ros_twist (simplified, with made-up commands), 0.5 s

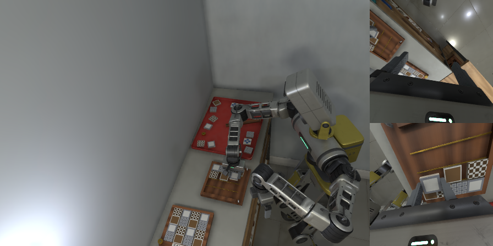R 430 -95 61, 0 0 -100, 85 -52 0, 44. L 402 221 298, 0 0 -100, 0 100 0, 110. Base. Camera 649 830 1466, -2 -71 -71, -97 19 -16

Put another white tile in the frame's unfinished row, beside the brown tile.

right_twist: {linear: {x: 0.000, y: 0.002, z: -0.029}, angular: {x: 0.08, y: -0.06, z: 0.00}}
right_gripper: {position: 0.037}
left_twist: {linear: {x: 0.000, y: 0.000, z: 0.000}, angular: {x: 0.00, y: 0.00, z: 0.00}}
left_gripper: {position: 0.110}
cmd_vel: {linear: {x: 0.000, y: 0.000}, angular: {z: 0.000}}
